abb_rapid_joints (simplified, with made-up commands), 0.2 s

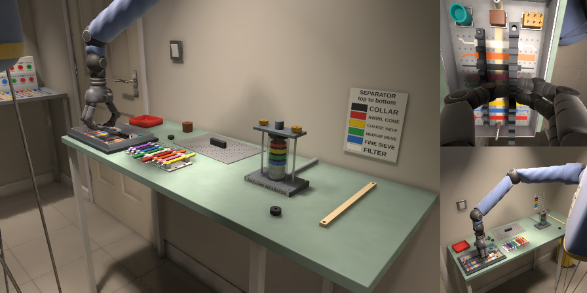R joints 83 16 -114 85 -62 -3 16, 765 -6 898, -2 2 -100, -80 60 3, 8, tips 0 -17 158, 15 13 160, -15 14 160. Torso joints 932. Base. Camera -481 -652 1267, 94 12 -32, 13 -99 0
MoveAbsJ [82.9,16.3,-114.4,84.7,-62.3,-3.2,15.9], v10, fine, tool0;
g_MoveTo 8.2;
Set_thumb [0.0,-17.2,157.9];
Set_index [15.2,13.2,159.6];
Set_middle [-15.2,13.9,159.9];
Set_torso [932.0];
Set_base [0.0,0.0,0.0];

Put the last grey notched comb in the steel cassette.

MoveAbsJ [81.7,16.3,-114.6,84.4,-61.2,-5.0,16.5], v100, fine, tool0;
g_MoveTo 0.0;
Set_thumb [0.0,-8.8,153.7];
Set_index [15.2,7.0,156.2];
Set_middle [-15.2,5.5,155.5];
Set_base [0.0,-0.1,0.0];
